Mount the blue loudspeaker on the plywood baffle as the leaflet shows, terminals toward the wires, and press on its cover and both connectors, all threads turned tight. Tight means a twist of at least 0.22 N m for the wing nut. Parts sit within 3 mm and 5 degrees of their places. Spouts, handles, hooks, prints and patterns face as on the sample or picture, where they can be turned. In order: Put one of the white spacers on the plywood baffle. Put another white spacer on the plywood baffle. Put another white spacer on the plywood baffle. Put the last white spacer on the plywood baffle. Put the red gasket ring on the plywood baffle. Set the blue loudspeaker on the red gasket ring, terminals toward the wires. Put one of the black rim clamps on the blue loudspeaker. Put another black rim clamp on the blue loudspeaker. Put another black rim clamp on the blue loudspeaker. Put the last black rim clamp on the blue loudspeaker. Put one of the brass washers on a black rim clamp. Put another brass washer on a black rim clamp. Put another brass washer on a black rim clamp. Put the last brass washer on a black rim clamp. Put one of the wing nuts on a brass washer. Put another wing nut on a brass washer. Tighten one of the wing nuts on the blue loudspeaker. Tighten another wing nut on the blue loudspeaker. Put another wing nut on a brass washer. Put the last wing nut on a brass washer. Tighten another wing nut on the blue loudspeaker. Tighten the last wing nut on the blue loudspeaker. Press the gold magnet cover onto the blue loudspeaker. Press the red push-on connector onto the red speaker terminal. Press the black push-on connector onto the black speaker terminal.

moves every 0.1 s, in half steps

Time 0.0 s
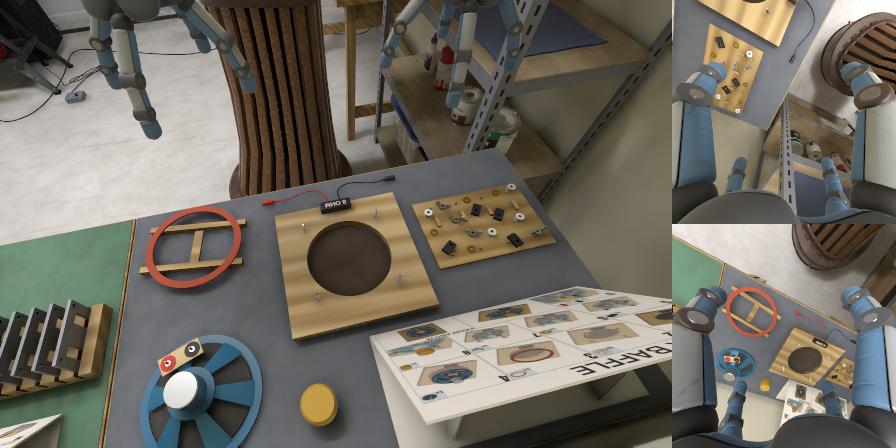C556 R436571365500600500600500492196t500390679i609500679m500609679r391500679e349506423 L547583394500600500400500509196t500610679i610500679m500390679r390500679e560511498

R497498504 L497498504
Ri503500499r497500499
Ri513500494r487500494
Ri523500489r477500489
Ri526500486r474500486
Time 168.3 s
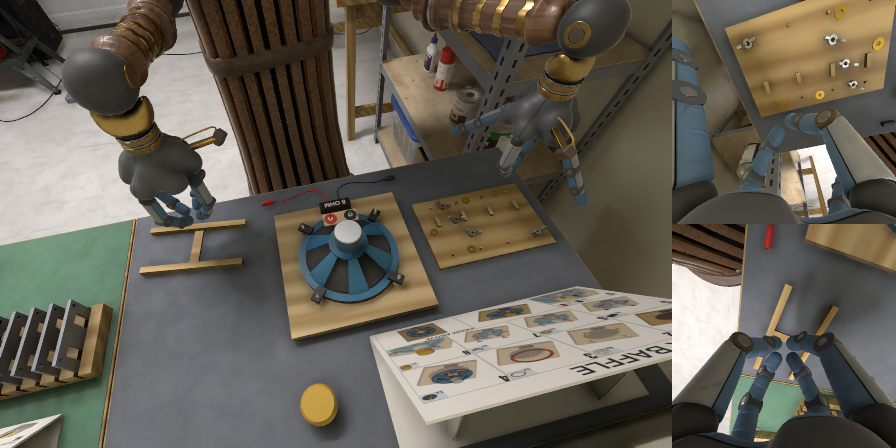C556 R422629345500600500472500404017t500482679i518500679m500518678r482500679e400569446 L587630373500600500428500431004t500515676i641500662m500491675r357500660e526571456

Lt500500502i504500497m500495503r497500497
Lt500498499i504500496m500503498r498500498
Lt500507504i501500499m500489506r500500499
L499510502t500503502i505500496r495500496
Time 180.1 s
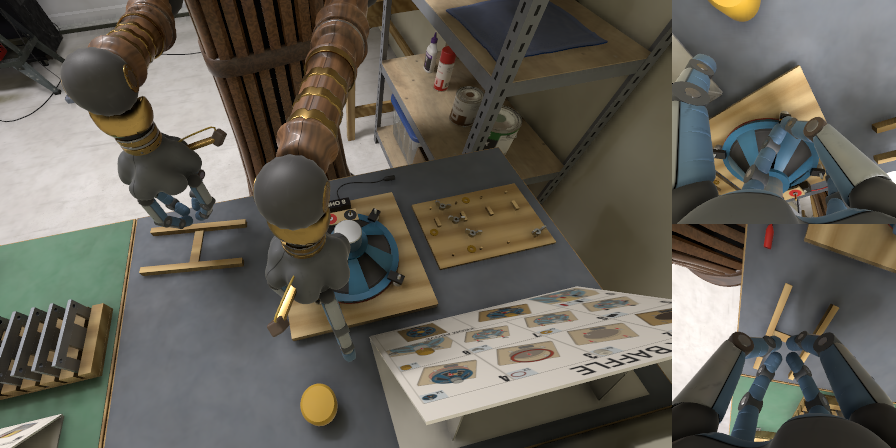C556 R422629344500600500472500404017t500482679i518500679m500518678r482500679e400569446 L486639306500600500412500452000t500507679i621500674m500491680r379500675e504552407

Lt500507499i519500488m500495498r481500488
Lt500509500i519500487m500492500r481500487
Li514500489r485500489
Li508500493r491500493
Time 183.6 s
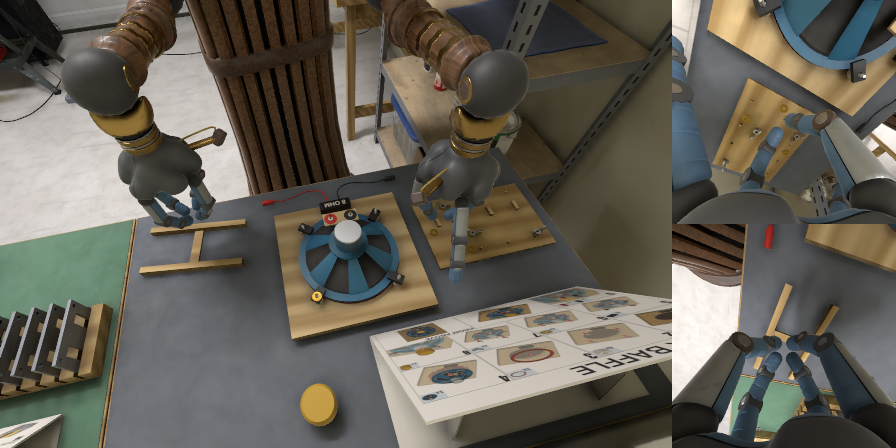C556 R422629345500600500472500404017t500482679i518500679m500518678r482500679e400569446 L547636345499600500400499502012t500516679i646500657m500484679r355500659e522570446

L501556502
L499550504
L499538502
L499530502
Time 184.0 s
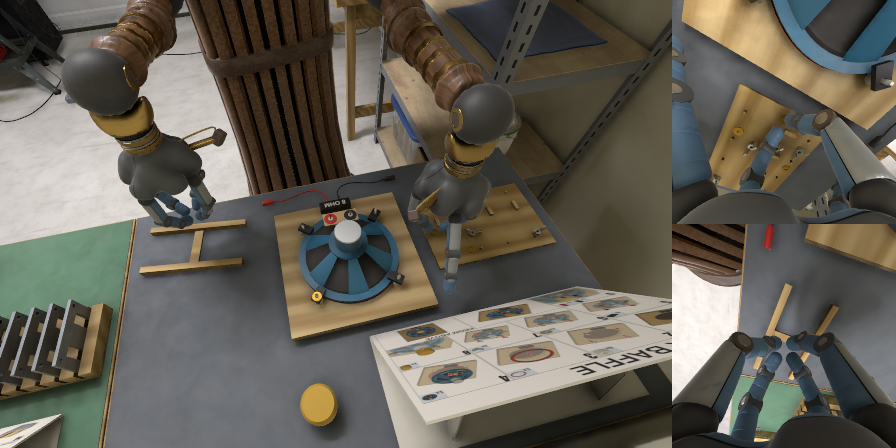C556 R422629344500600500472500404017t500482679i518500679m500518678r482500679e400569446 L547646345499600500400499502012t500516679i646500657m500484679r355500659e522570446

L499524502
L499514502
hold
Lt500496500m501505500
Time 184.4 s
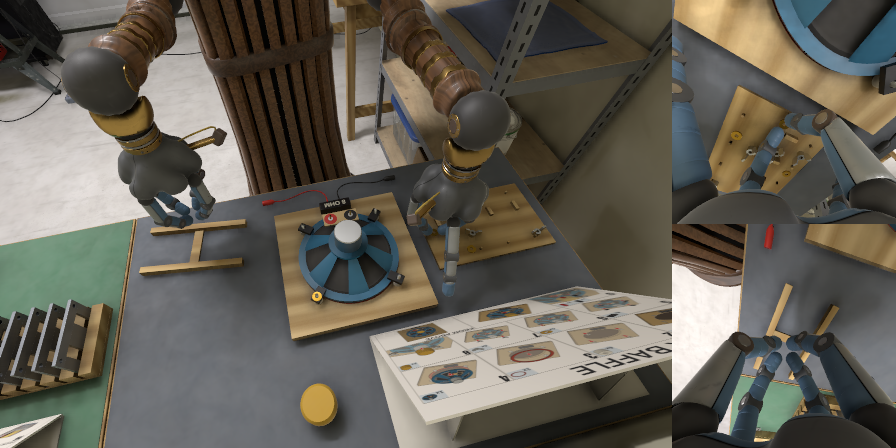C556 R422629345500600500472500404017t500482679i518500679m500518678r482500679e400569446 L547648345500600500400500502010t500515679i646500657m499485679r355500659e522569446

hold
Lt500495500
Lt500496500m501505500
Lt500496500
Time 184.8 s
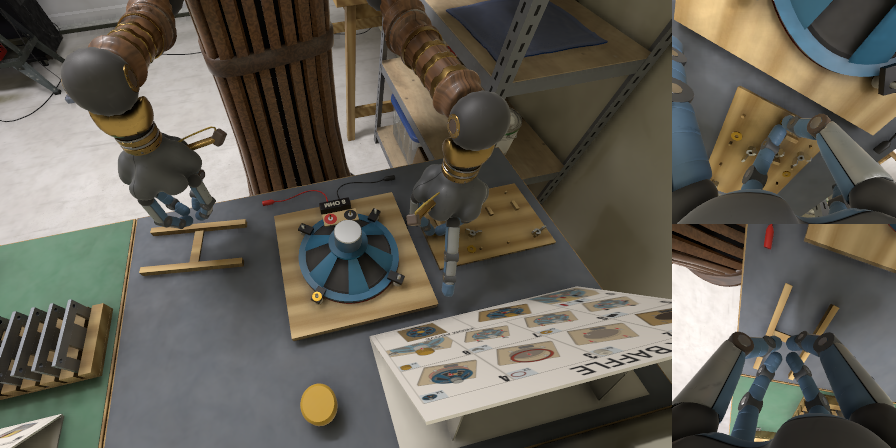C556 R422629344500600500472500404017t500482679i518500679m500518678r482500679e400569446 L547648345500600500400500502000t500509679i646500657m500492679r355500659e522569446

Lt500499500m501500500
Lt500496498i498500502m500505497r501500500
Lt500494497i493500506m500508496r504500504
Li492500506r507500506
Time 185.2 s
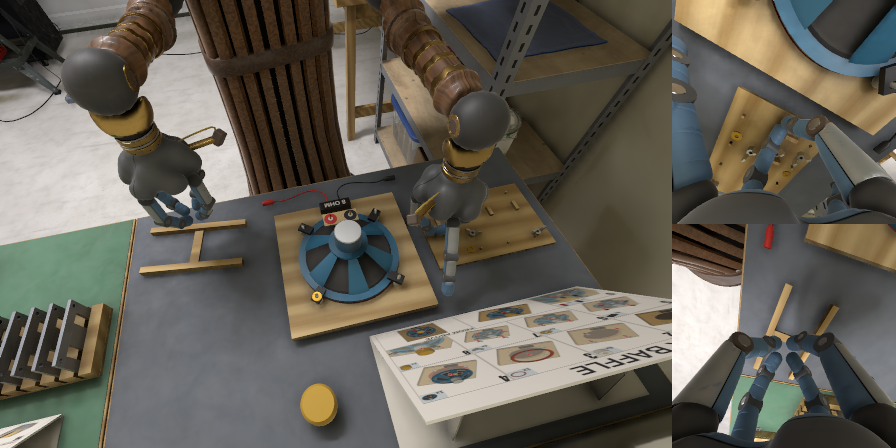C556 R422629345500600500472500404017t500482679i518500679m500518678r482500679e400569446 L547648345500600500400500502000t500509679i642500661m500492679r359500662e522569446

Li492500506m500508496r506500505
Li492500506r506500505
Li492500505
Li492500505r503500502
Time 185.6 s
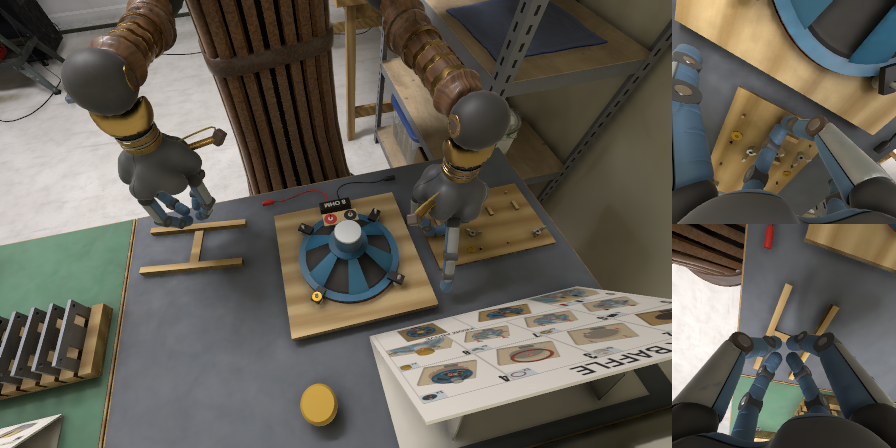C556 R422629345500600500472500404017t500482679i518500679m500518678r482500679e400569446 L547648345500600500400500502000t500509679i632500668m500492679r366500667e522569446

L499498504500502500500i492500505
L499484504i494500504r502500501
L497470497500504500500i494500504r503500502
L490464486500510500500i495500503r504500503
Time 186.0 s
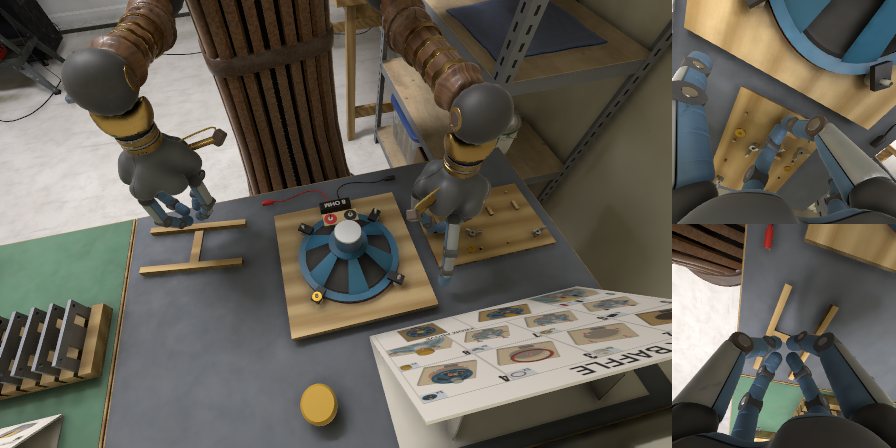C556 R422629344500600500472500404017t500482679i518500679m500518678r482500679e400569446 L547644344500600500400500505000t500509679i624500673m500492679r369500669e522570446

L477464472500522500500i496500502r505500503
L463464451500538500500r502500501
L449464432500550500500r499500499
L441464419500558500500r501500500
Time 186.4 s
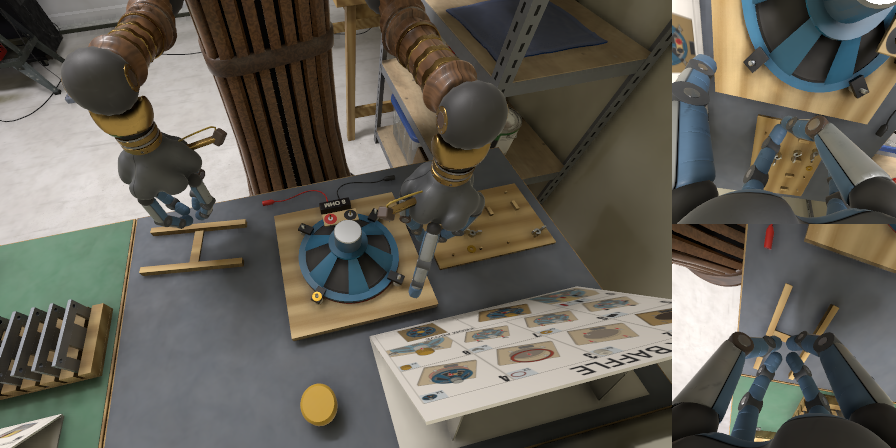C556 R422629345500600500472500404017t500482679i518500679m500518678r482500679e400569446 L537637332500600500407500537000t500509679i621500674m500492679r371500671e522567437

L439466419500560500500r503500501
L443472426500556500500r504500502
L456482445500544500500r505500502
L474490467500528500500r504500502
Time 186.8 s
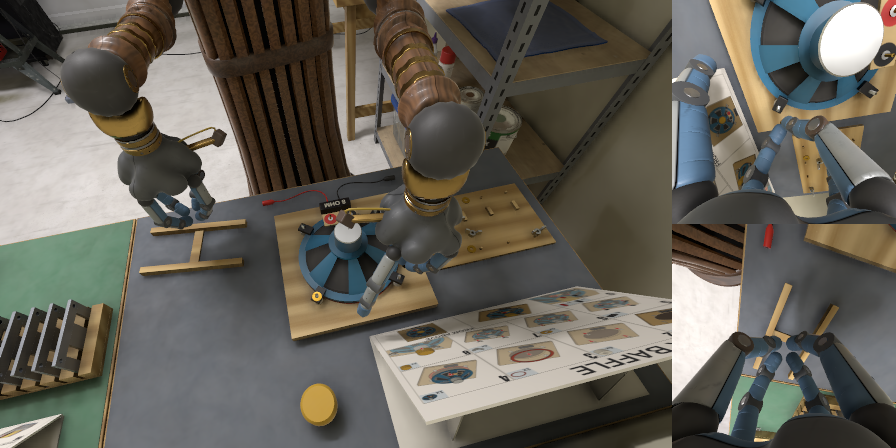C556 R422629344500600500472500404017t500482679i518500679m500518678r482500679e400569446 L526632317500600501428500569000t500509679i621500674m500492679r377500673e521561421

L486496483498514501500
L494498492498508501500
L497498497
hold
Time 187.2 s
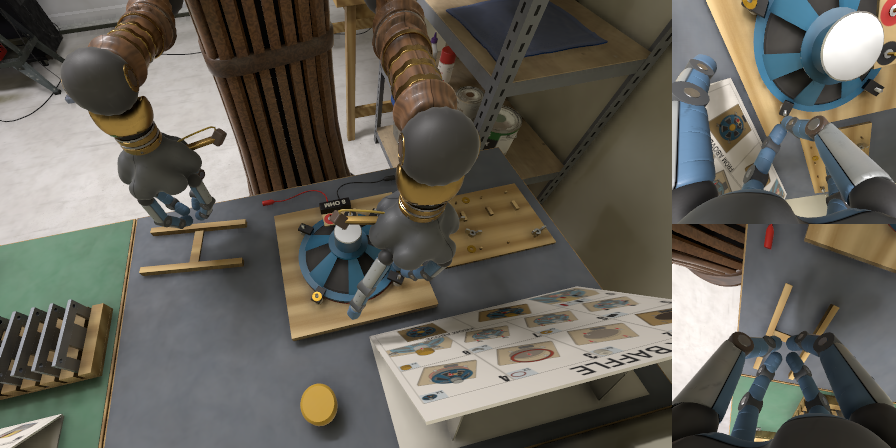C556 R422629345500600500472500404017t500482679i518500679m500518678r482500679e400569446 L525632315500600500432500573000t500509679i621500674m500492679r379500674e521560419

hold
hold
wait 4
L501502502
L499506502
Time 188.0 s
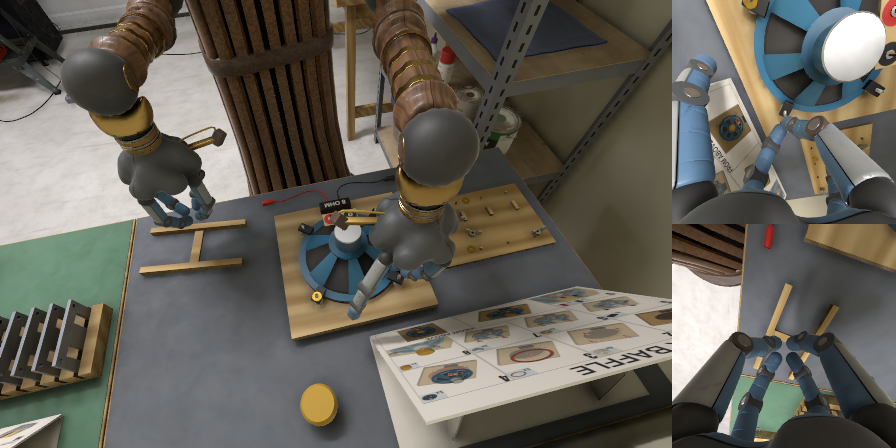C556 R422629344500600500472500404017t500482679i518500679m500518678r482500679e400569446 L525632315500600500431500573000t500509679i621500674m500492679r379500674e521560419

L499508502
L499510502
L499510502
L499508502
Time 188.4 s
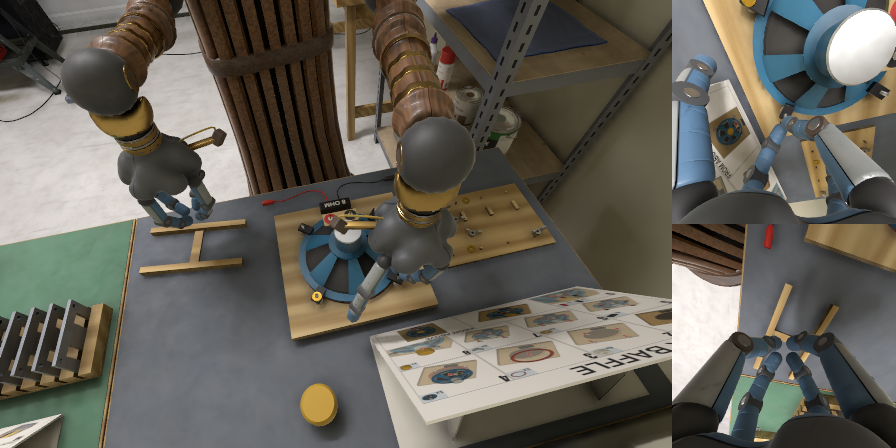C556 R422629344500600500472500404017t500482679i518500679m500518678r482500679e400569446 L524635314500600500431500573000t500509679i621500674m500492679r379500674e521560419

L499508502
L501510502
L501510502
L501510502
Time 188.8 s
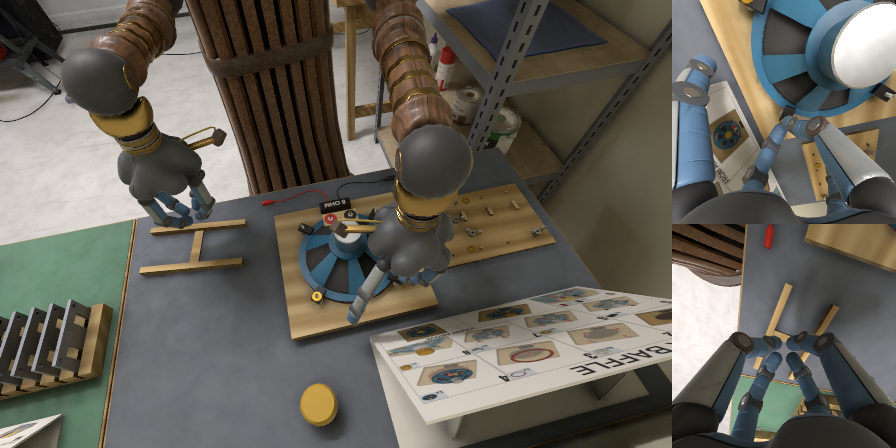C556 R422629344500600500472500404017t500482679i518500679m500518678r482500679e400569446 L525637314500600500431500573000t500509679i621500674m500492679r379500674e521560418

L501508502
L501508502
L499508502
hold
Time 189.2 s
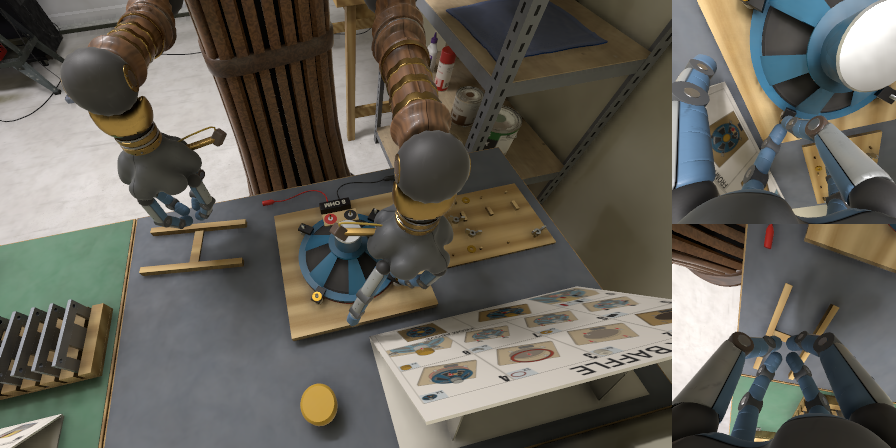C556 R422629345500600500472500404017t500482679i518500679m500518678r482500679e400569446 L524639314500600500431500573000t500509679i621500674m500492679r379500674e521560418

hold
hold
Lt500496497i503500499m500507496r498500499
Lt500500499i512500493m500501498r489500493
Lt500505500i520500488m500494500r480500487
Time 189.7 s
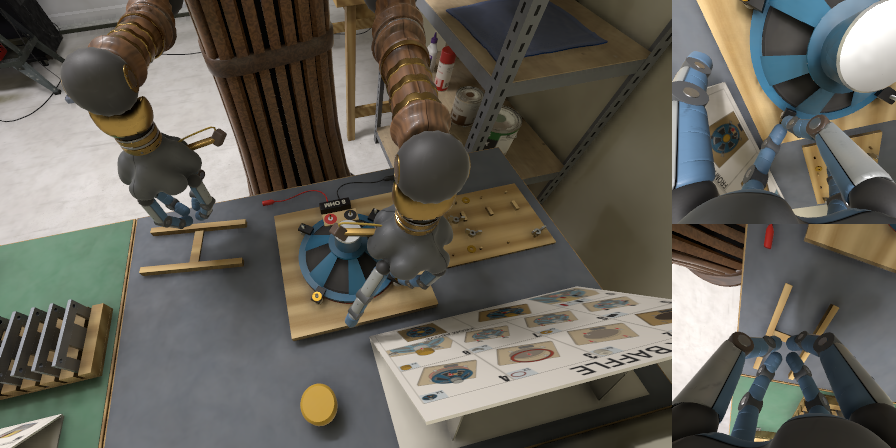C556 R422629344500600500472500404017t500482679i518500679m500518678r482500679e400569446 L524639314500600500431500573000t500509679i628500671m500492678r373500671e521560418

Lt500507500i521500485m500492500r481500487
Lt500507501r485500489
Lt500504500
Lt500501500
hold
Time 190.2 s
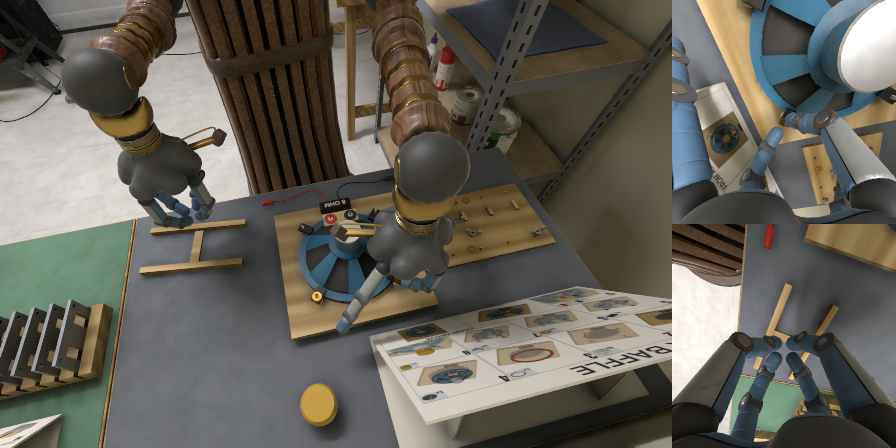C556 R422629344500600500472500404017t500482679i518500679m500518678r482500679e400569446 L524639314500600500431500573012t500516679i645500658m500485679r354500657e521560418

L503488505
L506468508
L522460525
L546466556
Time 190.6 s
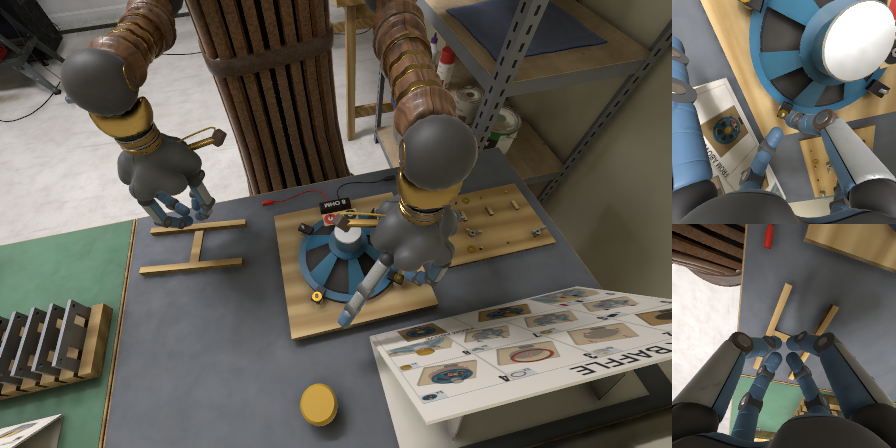C556 R422629344500600500472500404017t500482679i518500679m500518678r482500679e400569446 L527634316500600500432500573012t500516679i645500658m500484679r354500657e521561421

L565474580
L577478592
L581482598
L583486598
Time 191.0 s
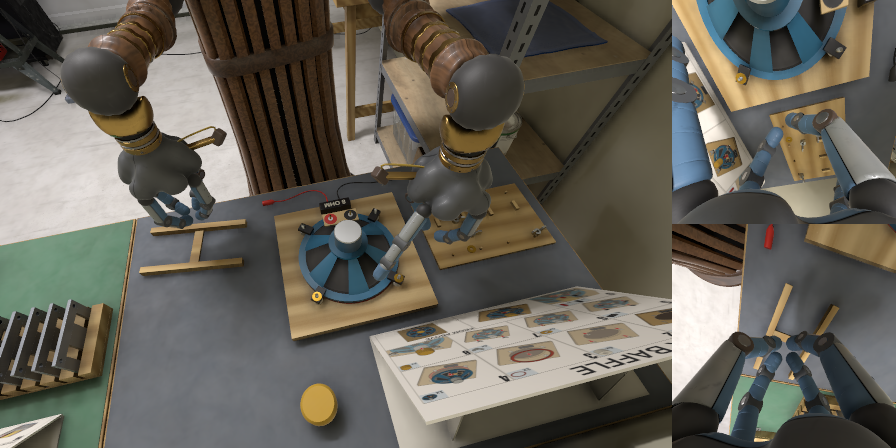C556 R422629345500600500472500404017t500482679i518500679m500518678r482500679e400569446 L542629336500600499432501573012t500516679i646500658m500484679r354500657e524568438

L585492599
L583496598
L580502595
L572506587
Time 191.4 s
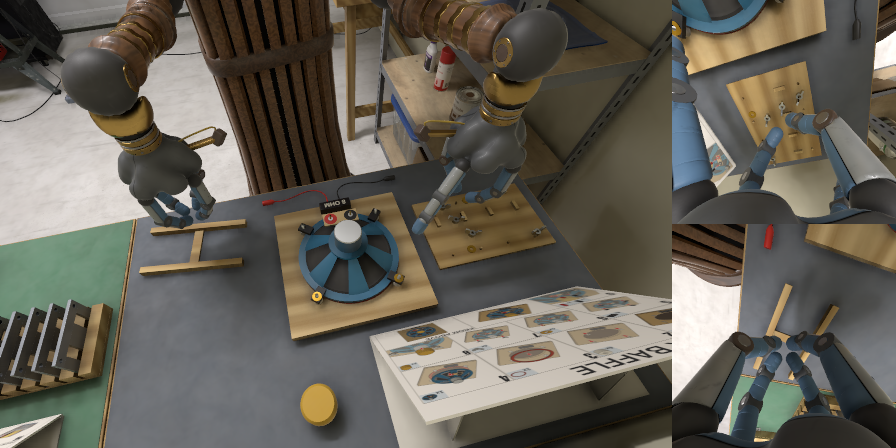C556 R422629345500600500472500404017t500482679i518500679m500518678r482500679e400569446 L561628357500600499432500573012t500516679i646500658m500484679r354500657e524571454

L555508567
L531510541
L515510519
L507508511
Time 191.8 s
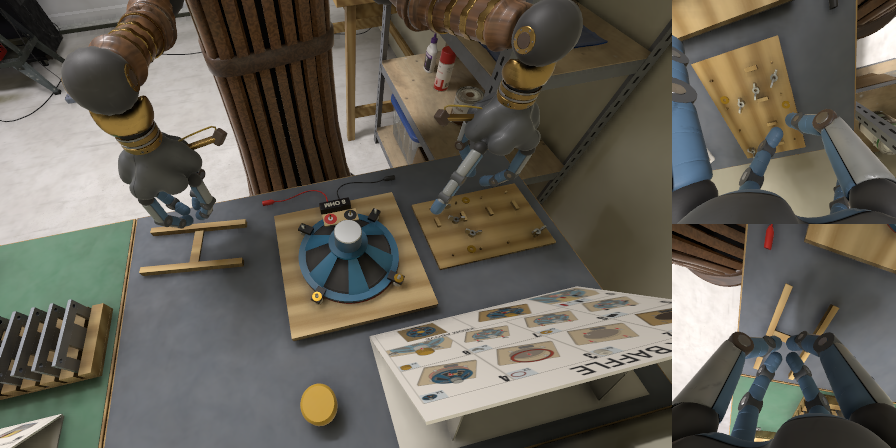C556 R422629345500600500472500404017t500482679i518500679m500518678r482500679e400569446 L569630367500600499432500573012t500516679i646500658m500484679r354500657e523571459

L504504507
hold
hold
hold
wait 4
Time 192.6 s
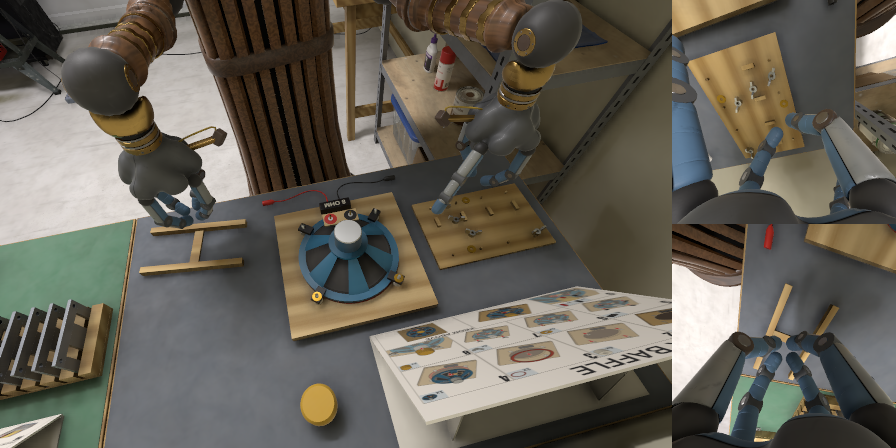C556 R422629345500600500472500404017t500482679i518500679m500518678r482500679e400569446 L570630367500600500432500573012t500516679i646500658m500484679r354500657e523572460

L498516501
L498534501
L495550503
L495556503
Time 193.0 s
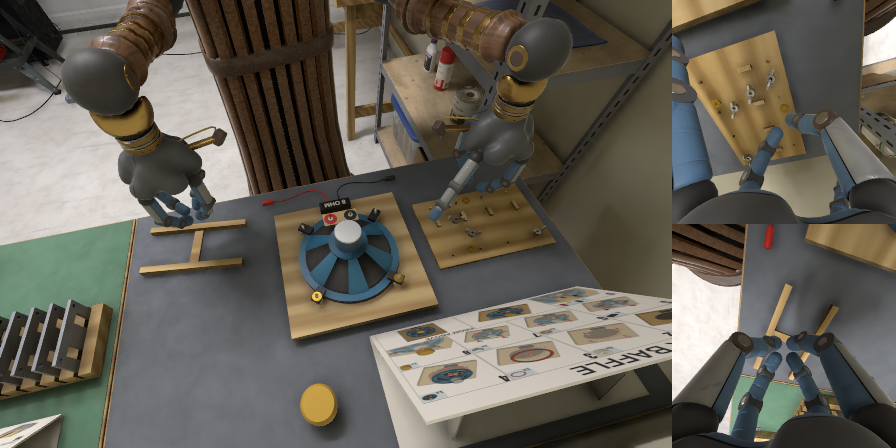C556 R422629345500600500472500404017t500482679i518500679m500518678r482500679e400569446 L569638367500600500431500573012t500516679i646500658m500484679r354500657e523572460

L496548501
L498536501
L499530502
L499526502
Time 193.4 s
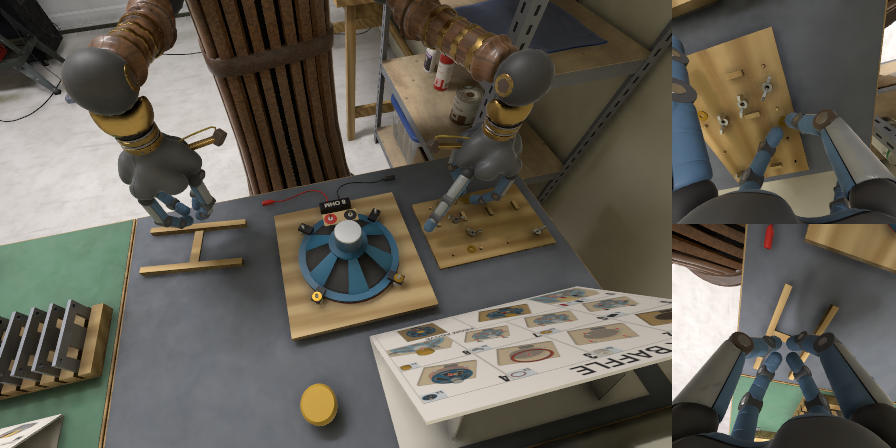C556 R422629344500600500472500404017t500482679i518500679m500518678r482500679e400569446 L569647368500600500431500573012t500516679i646500658m500484679r354500657e523572460

L499514502
L499504502
Lt500496500m500504500
hold
